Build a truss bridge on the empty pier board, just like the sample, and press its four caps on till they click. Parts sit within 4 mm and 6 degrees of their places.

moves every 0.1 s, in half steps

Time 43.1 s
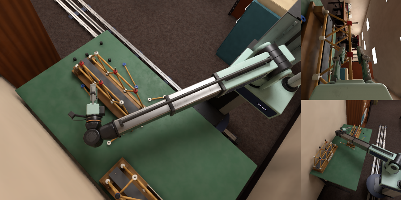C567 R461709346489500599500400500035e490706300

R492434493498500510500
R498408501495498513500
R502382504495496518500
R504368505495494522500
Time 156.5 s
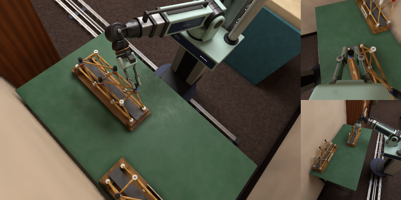C567 R508693348541561433415500448017e506662399

hold
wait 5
R502502499
R502506499
R502508499
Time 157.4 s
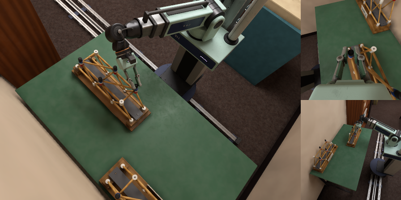C567 R508694348541561433415500448017e506663399

R502510499
R500510500
R500512500
R500512500
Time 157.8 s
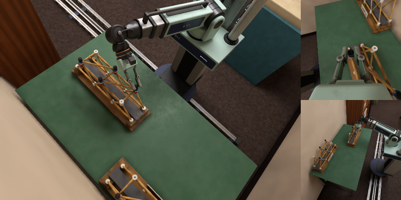C567 R509695348541561433415500448017e506664399

R500512500
R500510500
R500510500
R500510500
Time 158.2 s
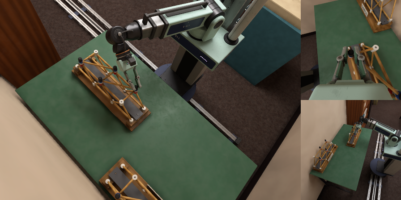C567 R509697348541561433415500448017e506665399

R500512500
R500512500
R500516500
R499518498
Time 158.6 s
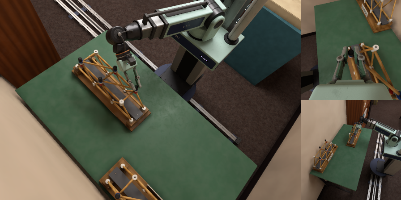C567 R509697348542560432415500448017e506666399

R499500498500500500500
R499500498503500501500
hold
hold
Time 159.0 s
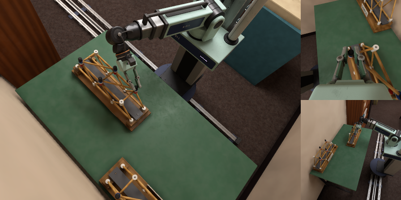C567 R508697348541561433415500448017e506666399

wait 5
R500502500502500499517
hold
hold
hold
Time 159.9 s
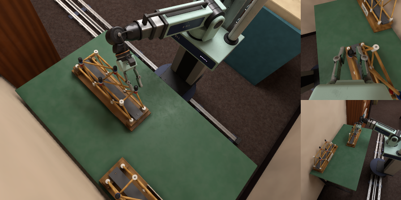C567 R508698348542561433415501448030e506666399

hold
hold
R500490500
R497472503
R491450515
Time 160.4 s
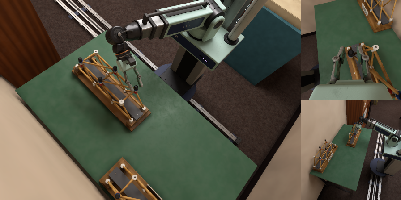C567 R509697348542561433415501448034e506665399

R478434534
R469428552
R462430561
R463440559
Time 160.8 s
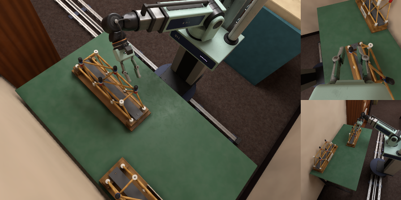C567 R504685355541562433415501448034e502656404

R468452550
R477464537
R485476525
R491486515
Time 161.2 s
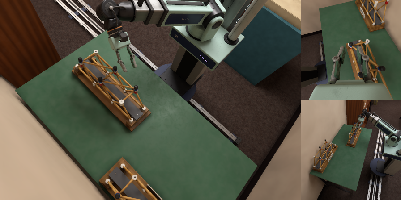C567 R500679362541562433415501448034e498650410

hold
hold
R500498500
hold
hold
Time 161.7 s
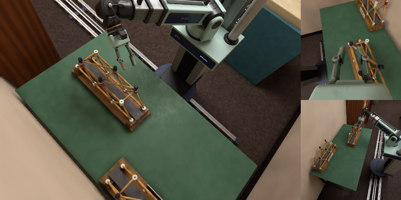C567 R499678363542561433415501448034e498649411

hold
hold
hold
hold
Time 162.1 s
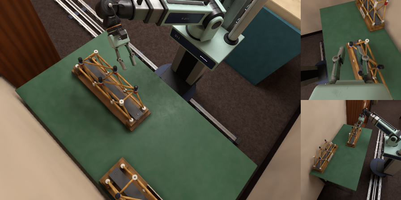C567 R499677363542561433415501448034e498649410

hold
hold
hold
hold
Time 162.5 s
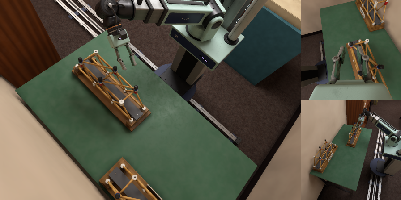C567 R499677363542561433415501448034e498649410

done
